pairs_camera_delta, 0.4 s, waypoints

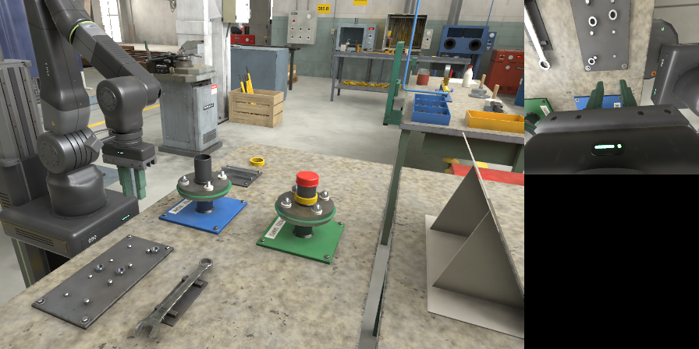R -299 41 824, -2 91 41, -94 -16 31, 29. Base. Camera 523, 3 -92 -40

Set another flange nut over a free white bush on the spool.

position x=-56 y=+112 z=-68 rotation rx=-0.5 ry=-0.1 rz=+0.2 | base forward=+0 left=+0 turn_left=+0.0
